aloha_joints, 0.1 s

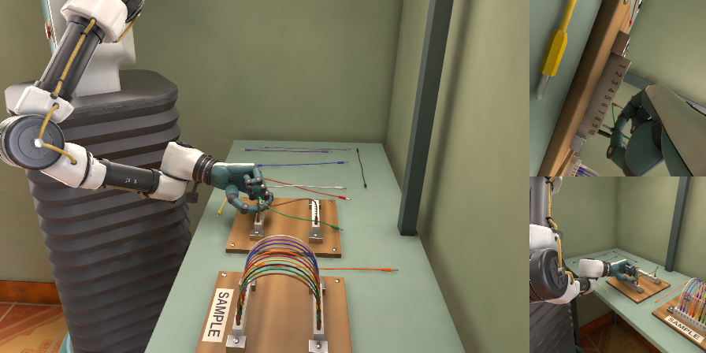R joints -46 21 111 -76 -58 35, 195 -449 50, 0 -96 -29, 100 0 0, 0, tips 18 37 106, 19 52 108, 6 45 62, -10 43 55, -23 42 51. Torso joints 366. Base. Camera -186 -1141 513, 44 78 -44, 87 -49 -1
[-0.801, 0.362, 1.937, -1.318, -1.004, 0.605, 0.00, 0.018, 0.037, 0.106, 0.019, 0.052, 0.108, 0.006, 0.045, 0.062, -0.010, 0.043, 0.055, -0.023, 0.042, 0.051, 0.366, 0.000, 0.000, 0.000]

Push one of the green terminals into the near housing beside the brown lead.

[-0.800, 0.361, 1.937, -1.318, -1.003, 0.603, 0.00, 0.019, 0.047, 0.101, 0.022, 0.041, 0.099, 0.006, 0.045, 0.062, -0.011, 0.044, 0.054, -0.022, 0.042, 0.051, 0.366, 0.000, 0.000, -0.001]
